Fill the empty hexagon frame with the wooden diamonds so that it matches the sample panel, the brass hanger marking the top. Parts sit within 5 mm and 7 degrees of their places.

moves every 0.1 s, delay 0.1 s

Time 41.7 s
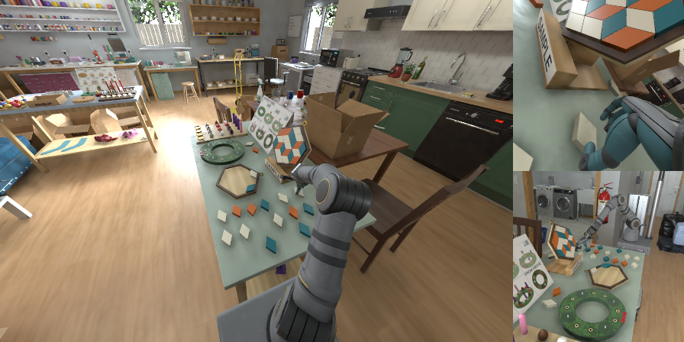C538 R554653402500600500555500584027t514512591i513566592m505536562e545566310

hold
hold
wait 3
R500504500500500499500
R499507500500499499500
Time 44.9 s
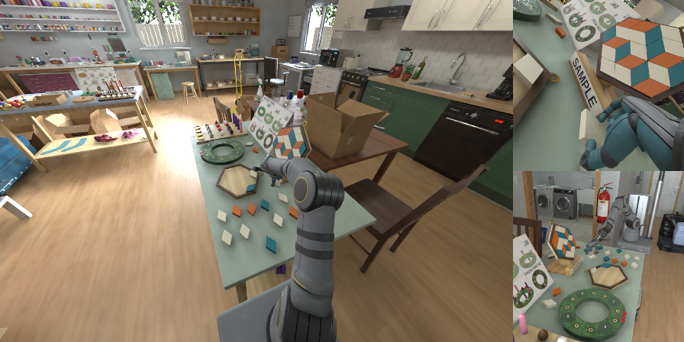C538 R521645408499600501557500582021t514516591i514561592m505537554e534566314

R439500529502503501500
R445500528501503501500
R453501524501502502500
R465504518501501501500
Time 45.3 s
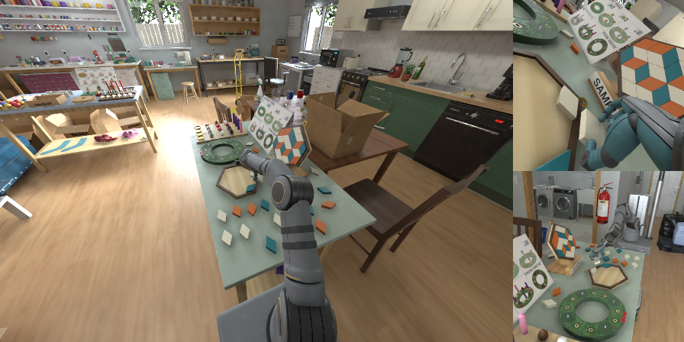C538 R500645418499600502561499580021t514516591i514561592m505537554e523577324

R479508511
R490510505
hold
hold
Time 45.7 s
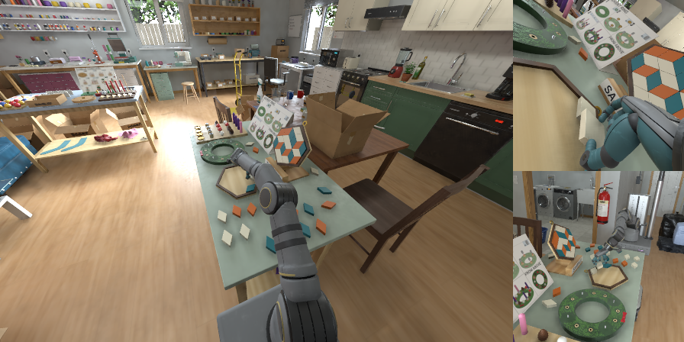C538 R493648422498600502561499579021t514516591i514561592m505537554e515587328

hold
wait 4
R501505498500502501500
R501509498
R502513498500502501500
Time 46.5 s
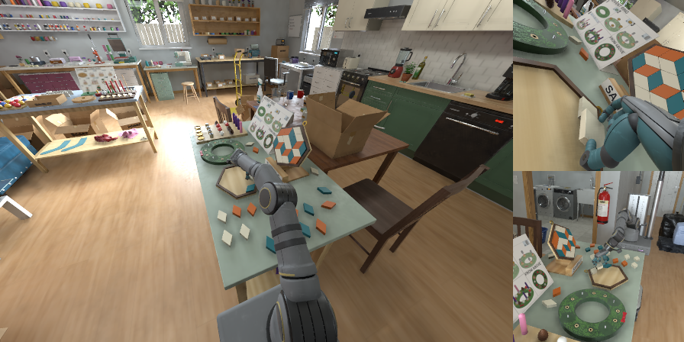C538 R492648423498600503561499579021t514516591i514561592m505537554e515588328

R503513498
R504510498
R505506498
R506502498
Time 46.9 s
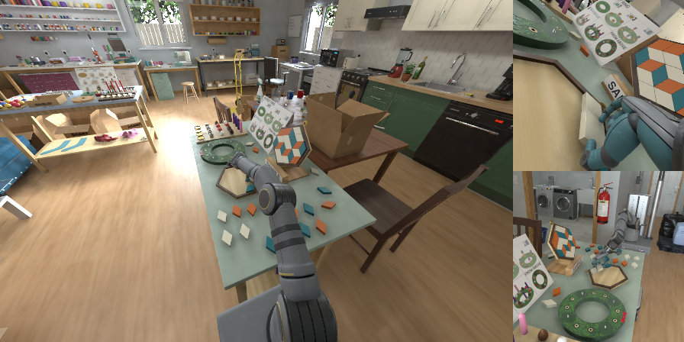C538 R493653422497600503563500578021t514516591i514561592m505537554e515589329

hold
hold
hold
hold
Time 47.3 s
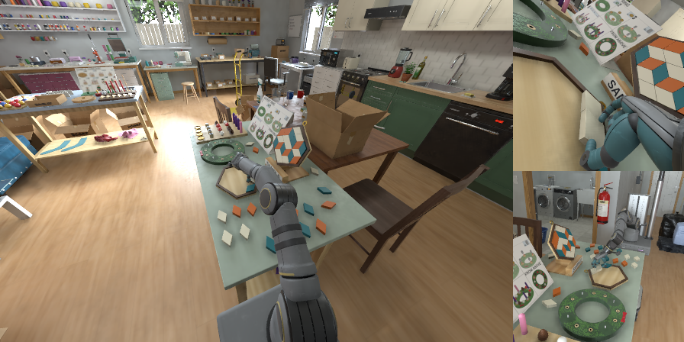C538 R494653422497600503563500578021t514516591i514561592m505537554e516589329

Rt499501500i500497499
Rt500499500i500499500
Ri500501500
Rt500498500i500502500
Rt500497500i500504500
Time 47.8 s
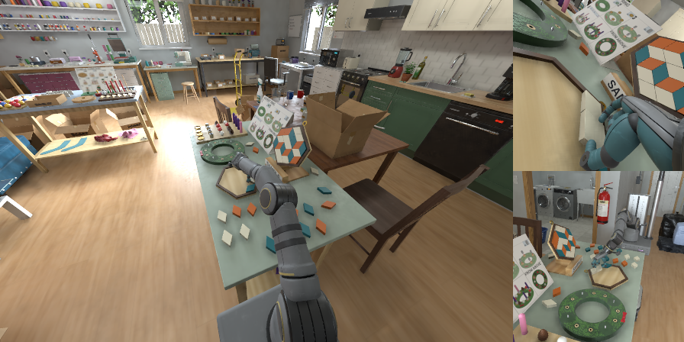C538 R494653422497600503563500578022t514515591i514561592m505537554e516589329

R502498498t500497500i500504500
R505490497i500505500
R511482495m500500501e507492497
R528482488500498500500i499502500m500499504
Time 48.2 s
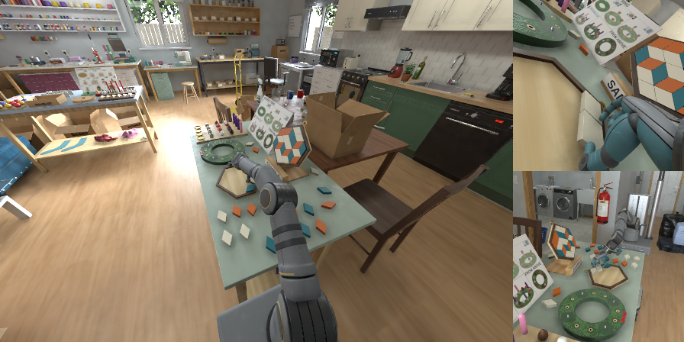C538 R494652422497600503563500578027t514512591i514565592m505537554e516588329

R546489480500496500500i499500499m500500505
R559496473500494499500m500500505
R564499470499494499500m500500505
R565500470499494499500
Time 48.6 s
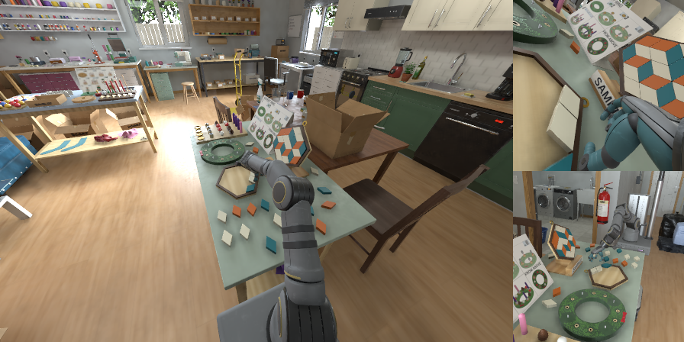C538 R506648417498600503560499580028t514512591i513567591m505537559e525577324

R566500470499494500500
R566500470499494500500
R566500470499494500500
R566501471499494499500e525486475
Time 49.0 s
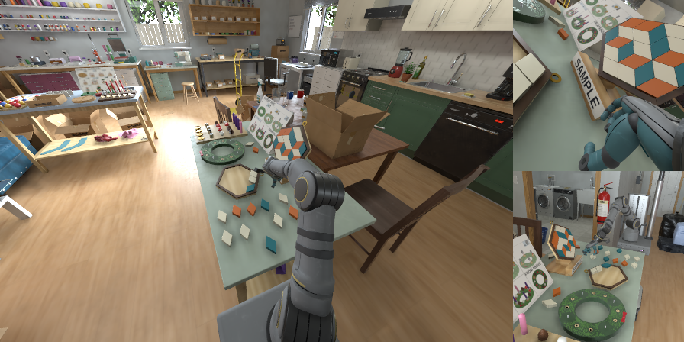C538 R527648408498600502554499584027t514512591i513567591m505537562e536566314

R566501471499494499500
R566500471499494499500
R566500471499494500500
R566500471500494500500
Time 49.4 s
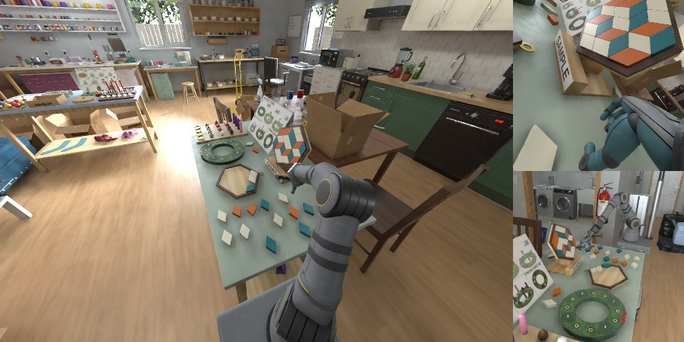C538 R549648398499600501547499588028t514512591i513567591m505537562e544561304

R565500472500494500500
R563500472500494499500
R560501474499495499500
R551507478499495499500
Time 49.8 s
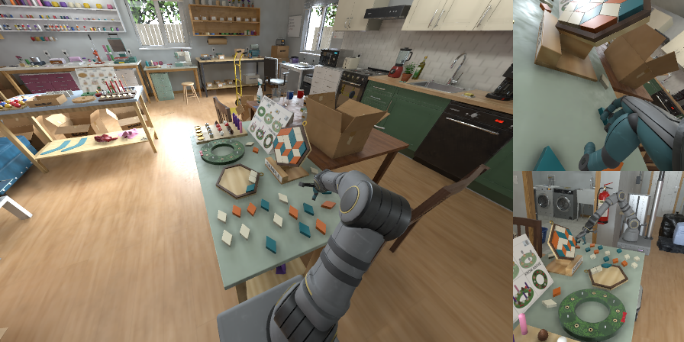C538 R571648389499600501541499591028t514512591i513567591m505537562e554560296

R539514483
R524518490
R512517495500499500500
R504512498
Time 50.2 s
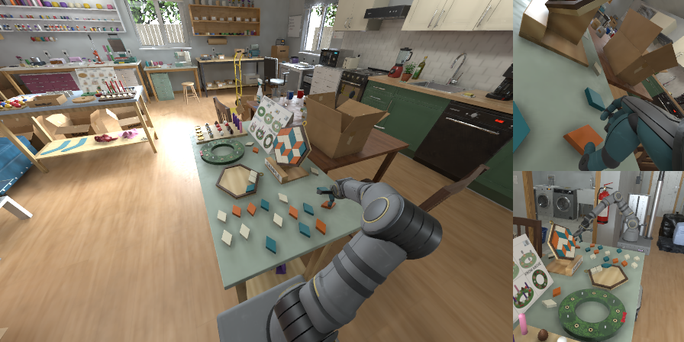C538 R585651382500600500537500593028t514512591i513567591m505537562e562564291

hold
hold
hold
hold
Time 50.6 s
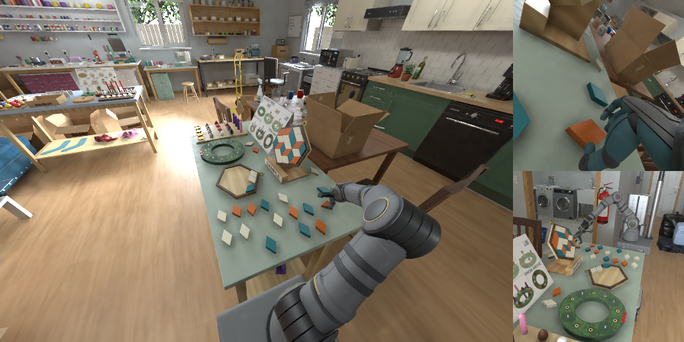C538 R585654382500600500537500593028t514512591i513567591m505537562e563565292

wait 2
R501504500
R501507500499499501500
R501510500
R501509500
R501506500500500500500
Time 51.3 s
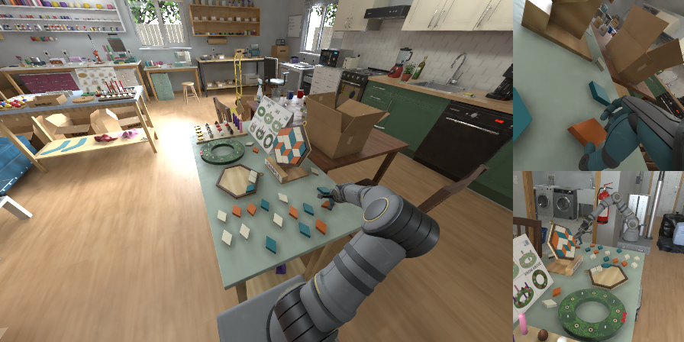C538 R585656382500600499536501593028t514512591i513567591m505537562e564566293

hold
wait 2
Rt500503499i500497500
Rt500506499i500495500
hold
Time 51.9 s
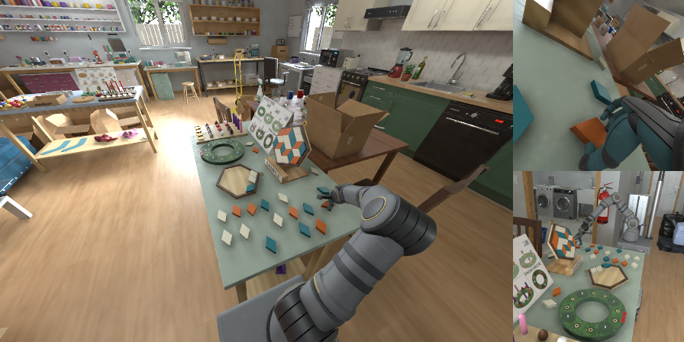C538 R585657382500600500536500593027t514512591i513566591m505537562e564566294

Ri500495500
Ri500495500
Rt500498500i500498499
Rt500501500i501497499m500500498
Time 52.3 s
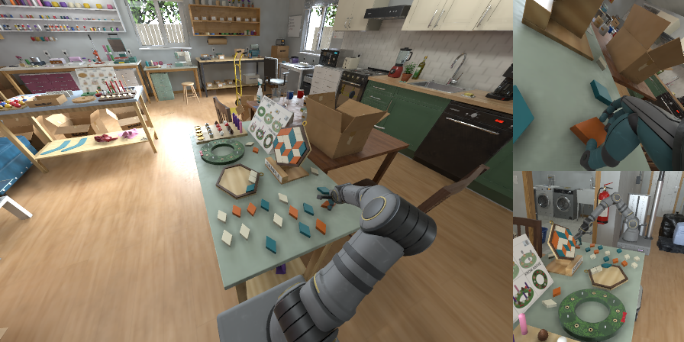C538 R585657382500600500536500593021t514516590i514562592m505537562e564566294

Rm500500497
R502499499t500504499i500496499
R502490499t500505499m500500497e499497495
R500480500i500495499m500500497
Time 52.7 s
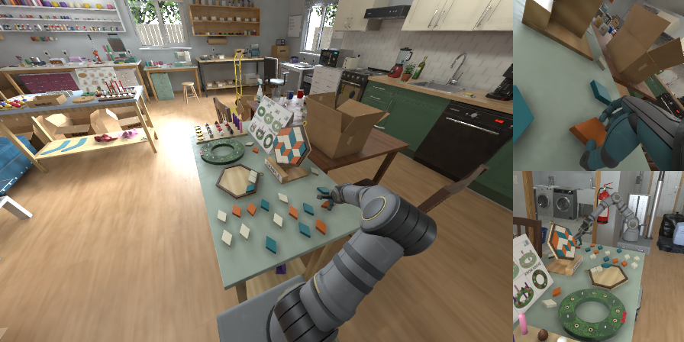C538 R585657382500600500536500593021t514515591i514561591m505537560e564566294

R489470504501501500500t500504499
R475468509501502500500m500500497
R458476514500504501500
R446487518500505501500
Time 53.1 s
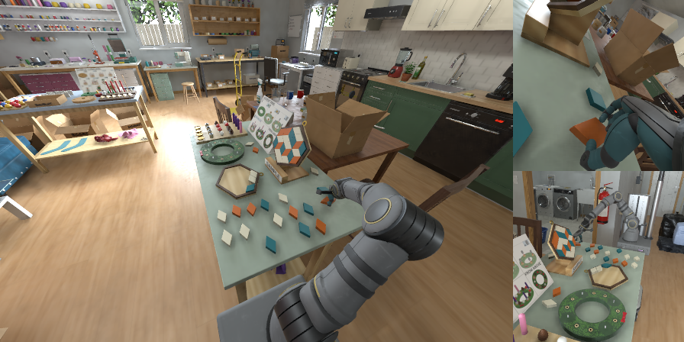C538 R582649383500600500537500593021t514516591i514561592m505537557e561563291

R440496520500505501500
R437499521501505500500e464494523
R437500521501505500500
R437500521501505501500
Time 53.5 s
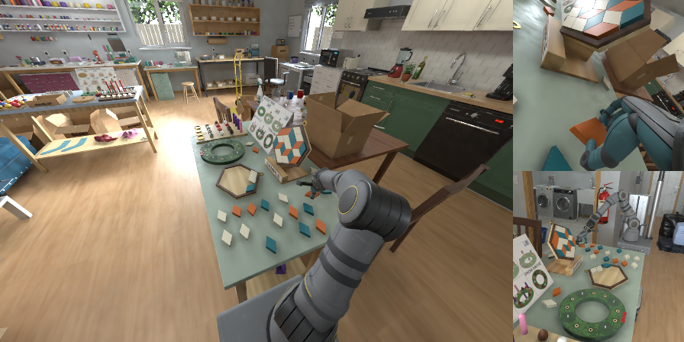C538 R563646390499600500542500591021t514516591i514561592m505537555e550559297

R437500521501506501500
R437500521500506501500
R437500521500506501500
R437500521501505501500
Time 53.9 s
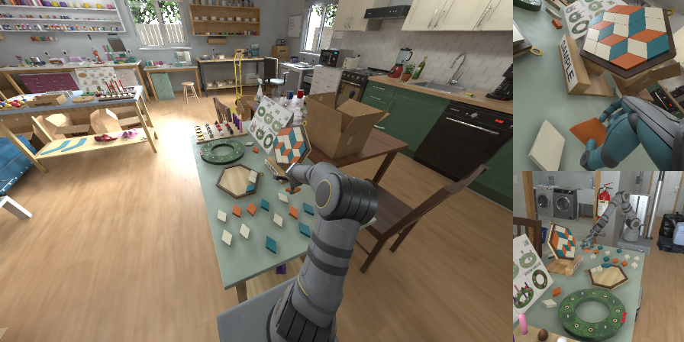C538 R541646397499600501548499588021t514516591i514561592m505537555e541560304

R437500520501505501500
R437500520501505500500e475521529
R437500520501505501500
R437500520501505501500
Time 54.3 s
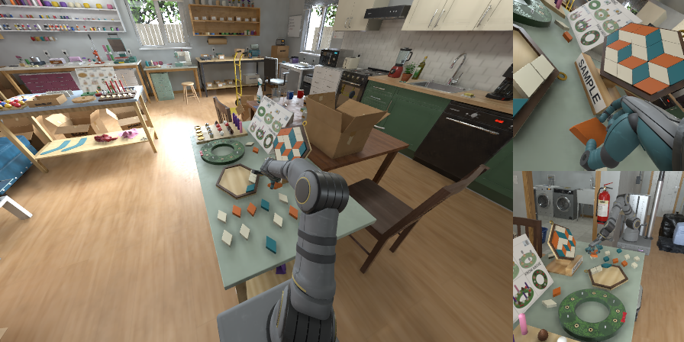C538 R519645404498600502553499585021t514516591i514561592m505537555e533564312

R440500520501505501500
R443501518501505501500
R452502516501504500500
R461503512501503500500
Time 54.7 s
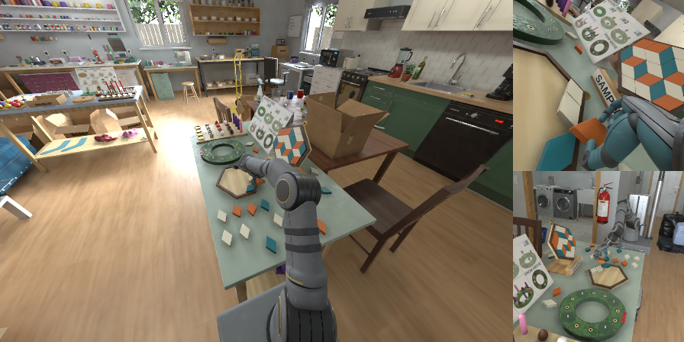C538 R498645411498600502558499581021t514516591i514561592m505537555e523573321

R475506508500502500500
R486509504
R495508501
hold
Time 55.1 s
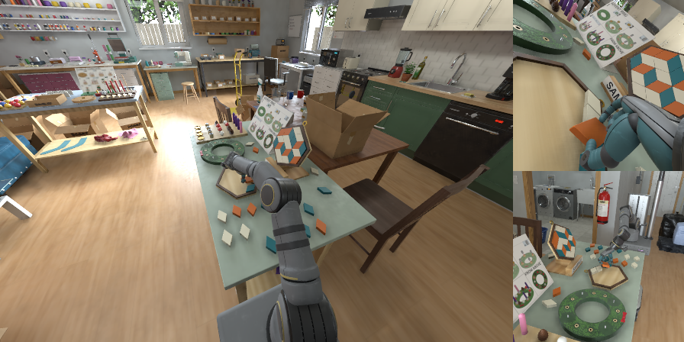C538 R487647415498600503561499579021t514516591i514561592m505537555e516581325

hold
hold
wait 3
R501505499500501501500
R500510499
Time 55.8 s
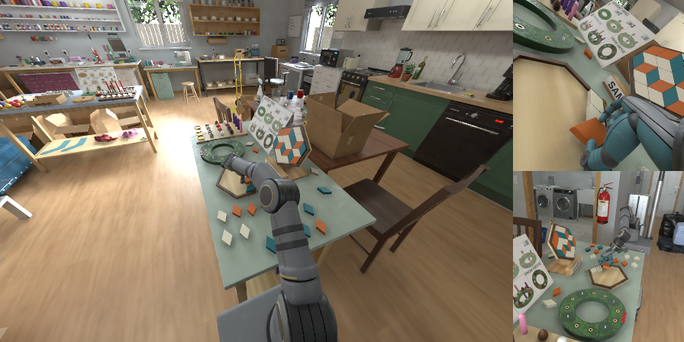C538 R486648415498600503561499579021t514516591i514561592m505537555e515581325

R501514499
R502513499
R504509499
R505505499
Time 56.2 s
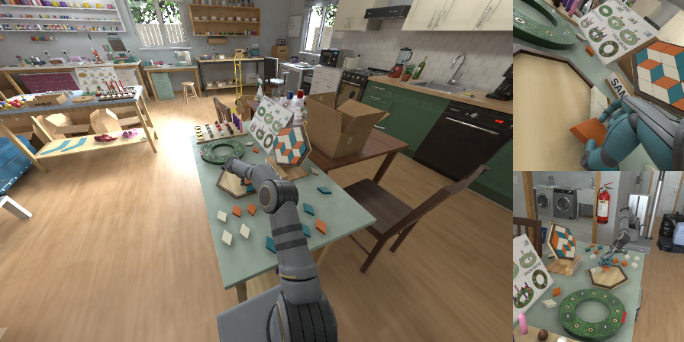C538 R486652415497600503562500579021t514516591i514561592m505537555e515583326

R506502498
hold
R504500498
R503500499500500501500
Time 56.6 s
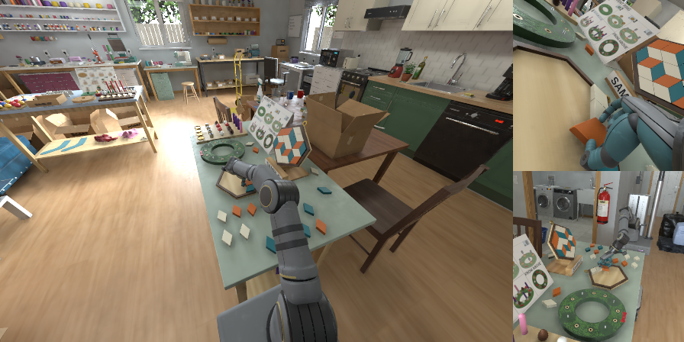C538 R487653415497600503562500579021t514516591i514561592m505537555e515583326

hold
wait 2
Rt500502499i500498499
Rt500500499i500499500
Rt500499500i500501500
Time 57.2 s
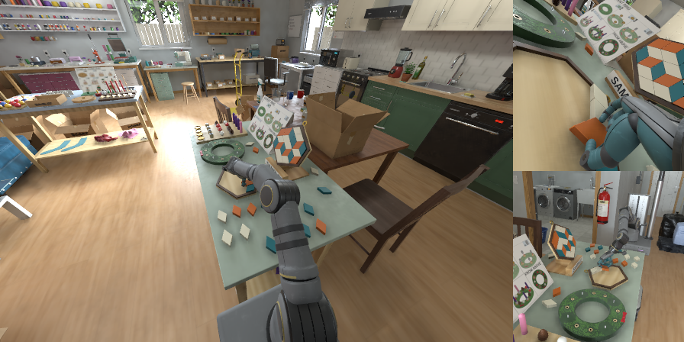C538 R488653415496600503562500579021t514516591i514561592m505537555e516582326

Rt500498500i500502500
R501500499t500497500i500503500
R501498499t499496500i499504500
R504490498500501500500i499504500
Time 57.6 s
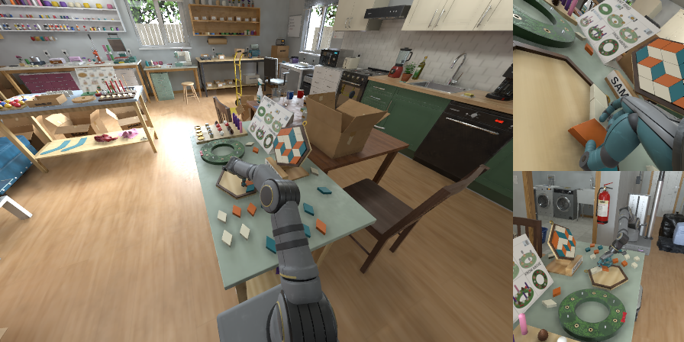C538 R488653415496600503562500579023t514514591i514562592m505537555e516582326

R511482497500503500500t500499500m500500502
R530482493500507500500m500500504e512489495
R549489489499511500500t500501500m500500505e520485493
R564495486499513500500m500500505e525483492
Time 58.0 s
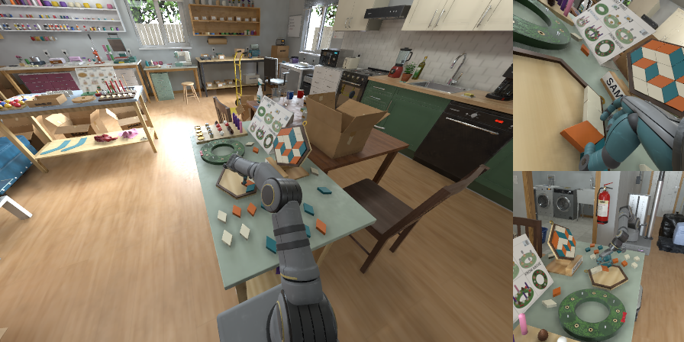C538 R491649414497600503564500577028t513511591i513567592m505537557e517580325

R570498484499514500500e524484490
R571500484499513499500m500500502e523485489
R571500484499512499500e522487489
R571500484499509499500e522488489
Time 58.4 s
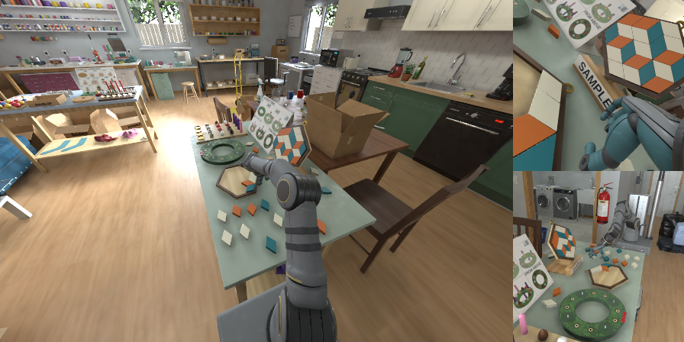C538 R512647410497600502575500566027t513512591i513567592m505537562e527573321

R571500484499507499500
R571500486499505499500
R571500489499504499500
R572501493499503499500
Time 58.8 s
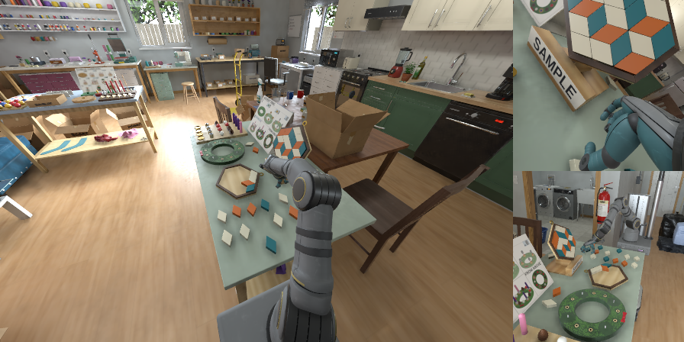C538 R536647405499600502581500559027t513512591i513567592m505537562e535568316

R572500497
R572500500499502500500e525509500
R572500503500503500500e526514503
R570501504500503500500
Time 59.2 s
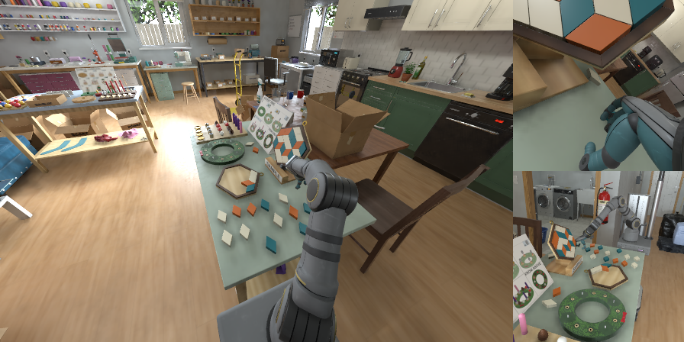C538 R560647403499600501582500557027t513512591i513567592m505537562e543568314

R566502505500503499500
R555507504
R542514503
R525518502500501500500
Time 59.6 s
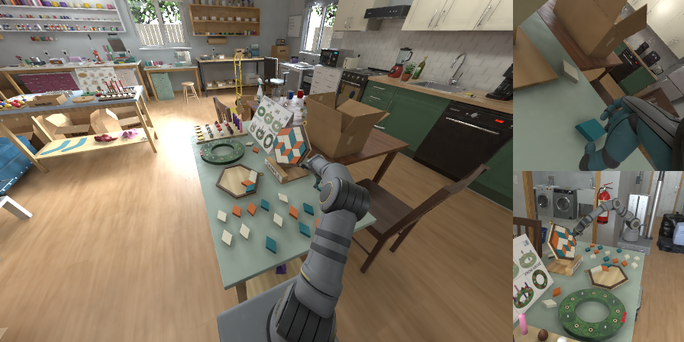C538 R582648405500600500584500554027t513512591i513567592m505537562e551574315

R512518501
R504513500
hold
hold
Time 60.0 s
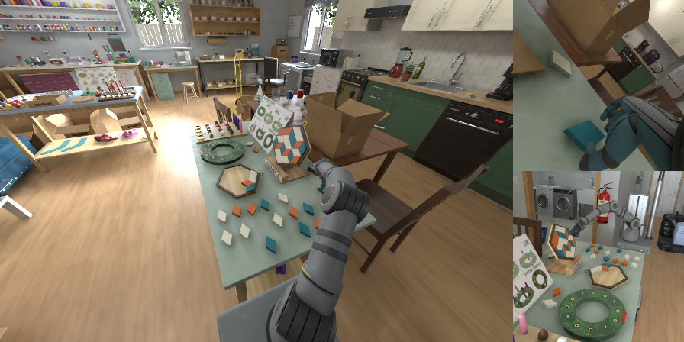C538 R588653406500600500585500553027t513512591i513567592m505537562e554578317

hold
R501500500
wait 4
R501504500
R500508500
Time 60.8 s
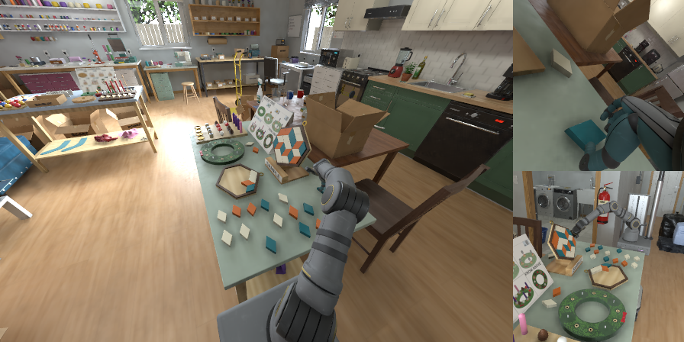C538 R588654406500600500585500553027t513512591i513567592m505537562e554579317

R500510500
R500509500
R501506499
hold
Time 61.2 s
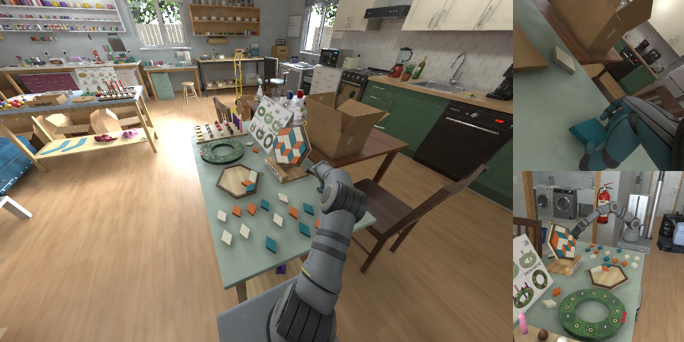C538 R587656406500600500585500553027t513512591i513567592m505537562e554580318

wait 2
Rt500503500i500497500
Rt501505500i501495500
Ri501495500
Ri501495500
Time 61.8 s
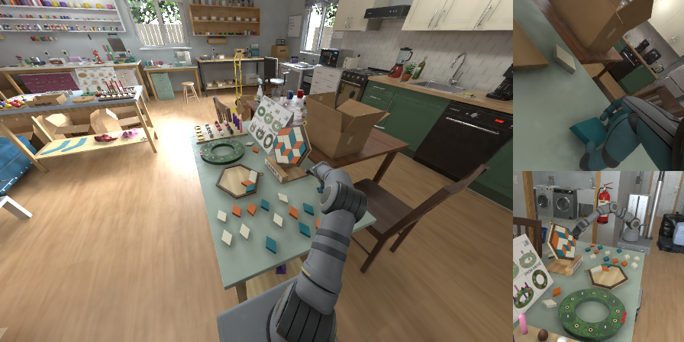C538 R587657406500600500585500553024t513514591i513564592m505537562e553580318

Ri501495500
Rt499498499i500498499
Rt499501499i500497498m500500498
Rt499502499m500500497
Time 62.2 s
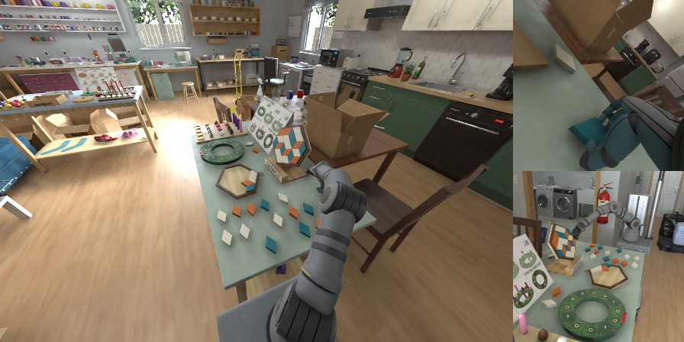C538 R587657406500600500585500553021t514514591i514561592m505537562e554580318

R502499500t500505499i500497499
R502489500m500500497
R499477499500499500500i501495499
R485469496500494500500m500500497
